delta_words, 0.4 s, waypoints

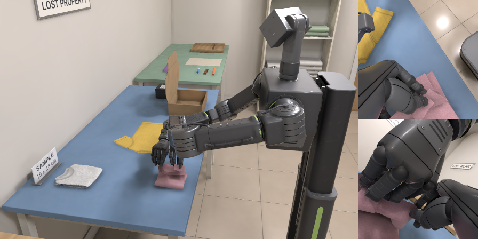R -88 752 1142, -15 81 -57, -22 -59 -78, 0, tips 17 41 102, 18 52 107, 4 30 100, -11 39 103, -23 40 91. L -4 751 1129, -1 86 -52, 0 -52 -86, 0, tips 13 -31 104, 18 -43 106, 4 -43 106, -11 -39 102, -24 -40 92. Base. Camera 821, 0 42 91, 100 1 0

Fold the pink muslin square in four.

R left 6 up 22 near 42 tipaway 7 tipright 2t501527482i497473488m500500500r500500500l500500500 L left 4 up 20 near 40 tipaway 7t505464479i497523488m500511494r501502499l500500500 B500500500
